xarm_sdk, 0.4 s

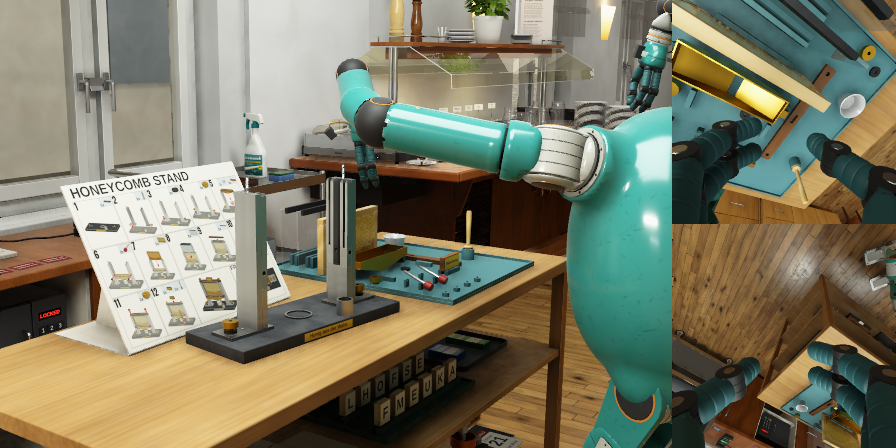R 428 -320 366, 26 15 -95, -90 40 -18, 38, tips 0 -28 145, 12 27 147, -12 27 147. L 546 338 207, 4 -22 -97, 86 -49 15, 36, tips 0 27 145, 12 -26 147, -12 -26 146. Base. Camera -1176 1235 480, 89 -42 -19, -43 -90 0
right.set_servo_cartesian([427.8, -320.1, 366.5, -169.0, 14.0, -111.5])
right.set_gripper_position(259)
right.move_thumb(0.0, -28.2, 145.3)
right.move_index(11.5, 27.0, 146.7)
right.move_middle(-11.5, 27.4, 146.8)
left.set_servo_cartesian([545.8, 337.9, 207.2, 171.3, 9.7, 58.7])
left.set_gripper_position(242)
left.move_thumb(0.0, 27.3, 145.3)
left.move_index(11.5, -25.7, 146.5)
left.move_middle(-11.5, -25.8, 146.2)
base.move(0.0, 0.0, 0.0)

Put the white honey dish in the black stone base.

right.set_servo_cartesian([428.0, -320.0, 366.1, -169.1, 14.0, -111.5])
right.move_thumb(0.0, -27.9, 145.2)
right.move_index(11.5, 26.6, 146.6)
right.move_middle(-11.5, 27.7, 146.8)
left.set_servo_cartesian([582.3, 296.6, 177.3, 174.9, 10.7, 93.6])
left.set_gripper_position(457)
left.move_thumb(0.0, 43.0, 145.2)
left.move_index(11.5, -41.9, 146.5)
left.move_middle(-11.5, -42.0, 146.2)
base.move(0.0, 0.1, 0.0)
